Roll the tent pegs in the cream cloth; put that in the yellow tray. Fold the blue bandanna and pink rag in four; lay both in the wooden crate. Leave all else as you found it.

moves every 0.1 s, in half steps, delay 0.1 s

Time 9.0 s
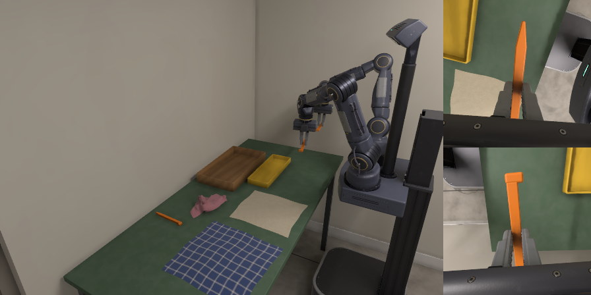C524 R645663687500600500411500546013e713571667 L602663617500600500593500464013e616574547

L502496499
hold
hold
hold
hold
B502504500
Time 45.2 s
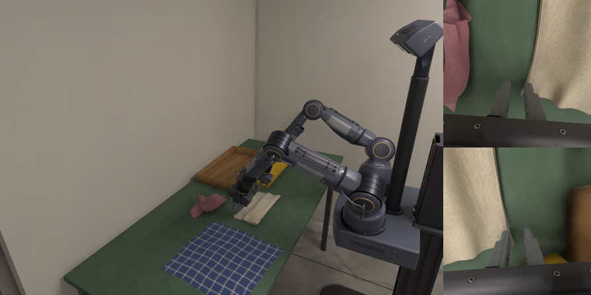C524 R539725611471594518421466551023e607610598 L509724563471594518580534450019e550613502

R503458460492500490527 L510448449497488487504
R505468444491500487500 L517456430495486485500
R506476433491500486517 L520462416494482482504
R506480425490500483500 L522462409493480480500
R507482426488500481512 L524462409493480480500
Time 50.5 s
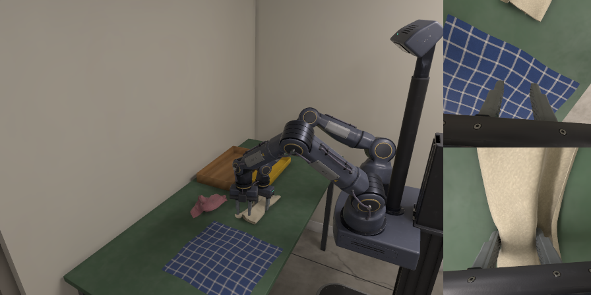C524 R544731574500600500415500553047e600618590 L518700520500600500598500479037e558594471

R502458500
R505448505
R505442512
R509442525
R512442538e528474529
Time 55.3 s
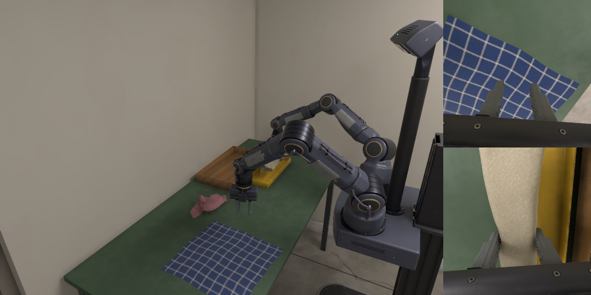C524 R577710666500600500414500551047e636614630 L518700520500600500598500479037e558594471

R487546509504500507500
R477536511507500512500
R470532515510500517500
R467526519512500519500
R467524519513500522500
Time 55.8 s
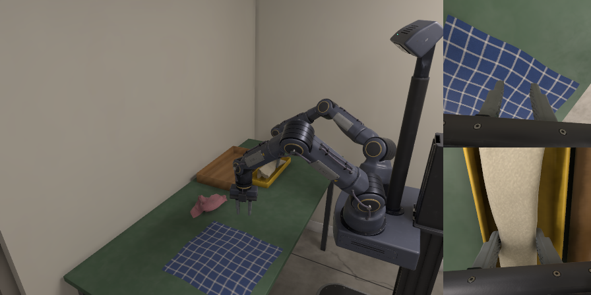C524 R571722670489599507415487551047e635621632 L518700520500600500598500479037e558594471

R472520516513500522500
R478516513512500519500
R488510507507500514500
R493506502504500509500
R498502500
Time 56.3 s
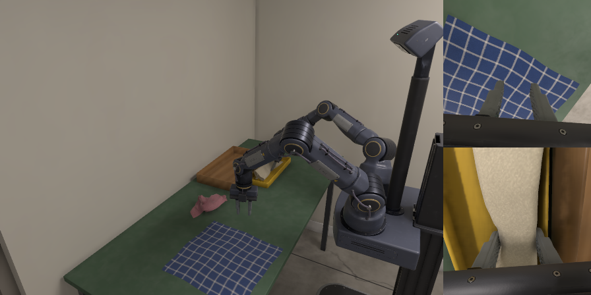C524 R564727674472594517419467548047e635624633 L518700520500600500598500479037e558594471

hold
hold
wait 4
R505496497500500500510
R507496496502500500518
R508494494
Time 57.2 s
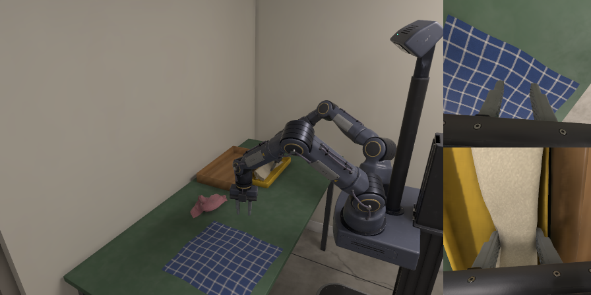C524 R564727674470594517419466548047e636624634 L518700520500600500598500479037e558594471

R508494494500500500525
R507494496
R507496496
R505496497
hold
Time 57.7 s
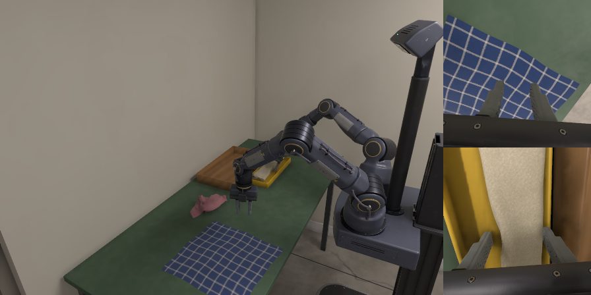C524 R566726673470594518419465548072e637621633 L518700520500600500598500479037e558594471

R505492497
R507482496
R510468494
R513458491499500498500
R515446489497500495500
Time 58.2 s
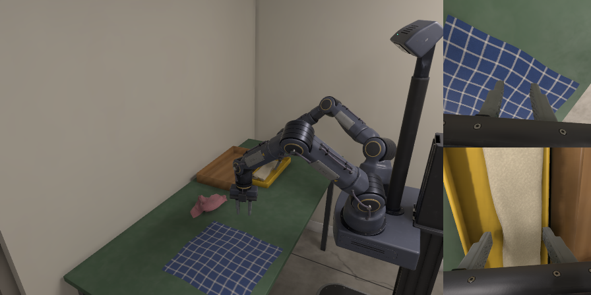C524 R568721673471594518419466548072e638618633 L518700520500600500598500479037e558594471

R517440490494500492500
R514432491490500483500
R513430489486500474492
R509434478483500469500 L503498503500504500500
R509446461482500471485 L508498510500506500500
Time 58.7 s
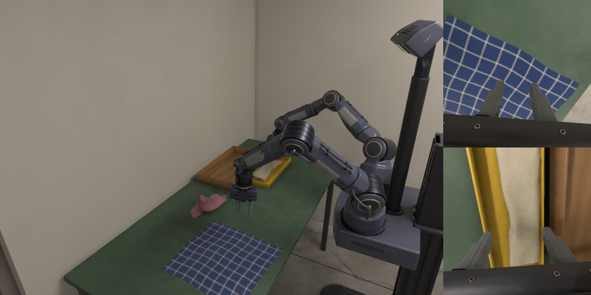C524 R571704670486599509415483551072e640610629 L518700520500600500598500479037e558594471

R511464439487502478500 L516496518500510500500
R511476418491502486493 L523496526500514500500
R511490402 L525494533500516500500
R511496394499502498493 L527494535500518500500
R512498390500504500500 L528494538500520500500
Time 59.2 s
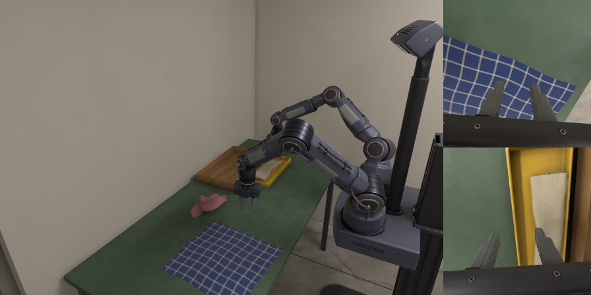C524 R574697649500600500415500552043e637603623 L523699527500600500594500467037e558594474

R512500390500504500493e507464473 L527494535500520500500
R510500389 L528494538500520500500
R510498391498502500500 L528494538500518500500
R512498400 L525496533500516500500
R510500414500502500500 L522496528500514500500
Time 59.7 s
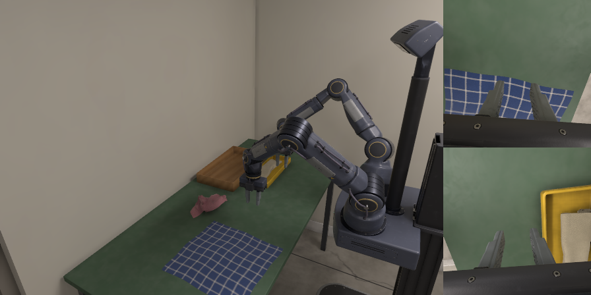C524 R576697620500600500416500555036e639592614 L530698538500600500587500451037e558594479

R506500440 L516496520500510500500
R504498464 L509496513500508500500
R504498482
hold
hold
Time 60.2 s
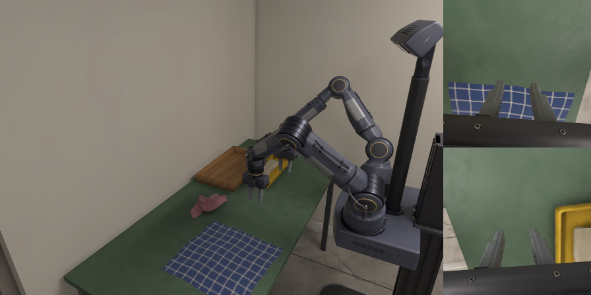C524 R578697608500600500417500555036e638588609 L533697542500600500583500444037e558594482

hold
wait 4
B500502500
B500508500
L501500496 B501518500
L499500494 B502527500
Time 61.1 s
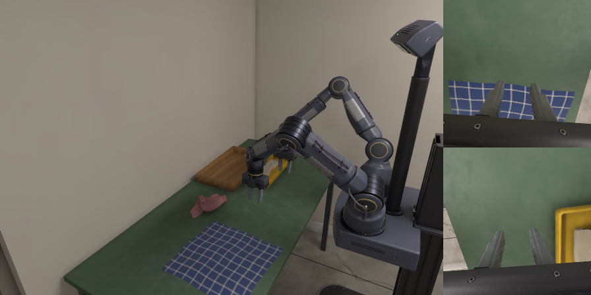C524 R576698605500600500417500555036e636588606 L531697539500600499583500444037e556594479

B502536500
B502544500
B502551500
B502555501
B503561501
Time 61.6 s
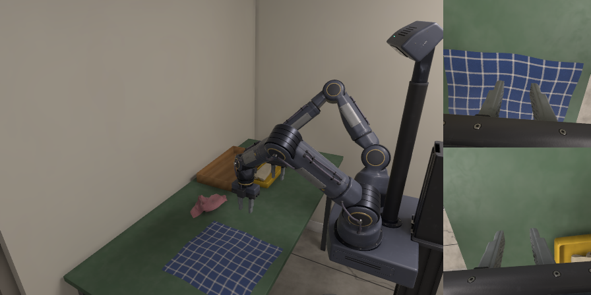C524 R564697587500600500417500555036e625588591 L519697520500600500583500444037e545594463

B504566500
B503567500
B503568500
R502498499 B503569501
B503566501
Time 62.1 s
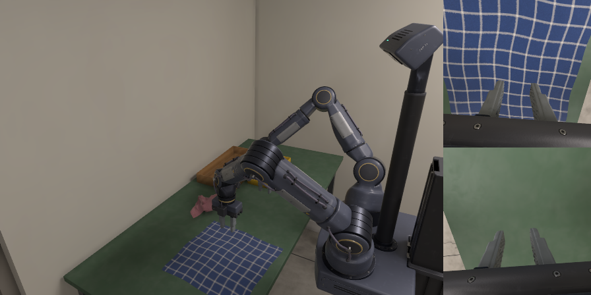C524 R543697556500600500417500555036e606588561 L498697489500600500583500444037e526594433

B503564500
B503559500
B503555500
B502548500
B502542500
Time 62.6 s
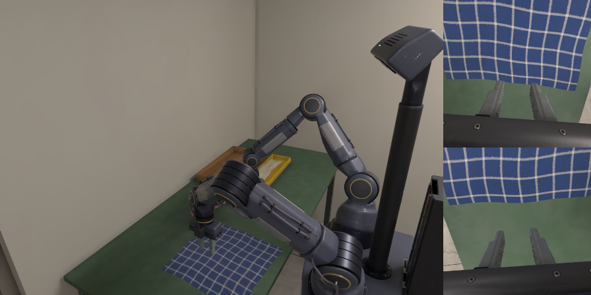C524 R525697528500600500417500555036e587588532 L480697461500600500583500444037e507594405

B502533501
B501525501
B500516500
hold
hold
